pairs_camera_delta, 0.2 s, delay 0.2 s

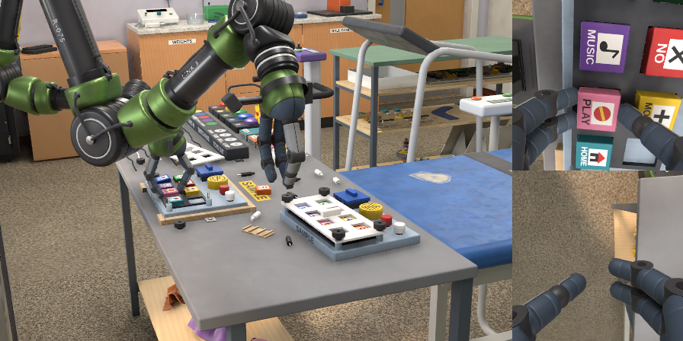R 40 5 1017, 4 95 30, -35 -27 90, 20, tips 0 -19 145, 12 18 147, -12 18 147. L -209 45 1679, 1 96 30, 95 -10 28, 31, tips 0 25 145, 12 -24 146, -12 -24 147. Base. Camera 1387, -3 -95 -30

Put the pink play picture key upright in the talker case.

R: position x=+0 y=+0 z=+0 grip=+1 thumb thumb_x=+0 thumb_y=+0 thumb_z=+0 index index_x=+0 index_y=+0 index_z=+0 middle middle_x=+0 middle_y=+0 middle_z=+0 | L: position x=-1 y=-7 z=-1 rotation rx=+0.0 ry=+0.0 rz=+0.1 grip=+7 thumb thumb_x=+0 thumb_y=+4 thumb_z=+0 index index_x=+0 index_y=-4 index_z=+0 middle middle_x=+0 middle_y=-4 middle_z=+0 | base forward=+0 left=+0 turn_left=+0.0
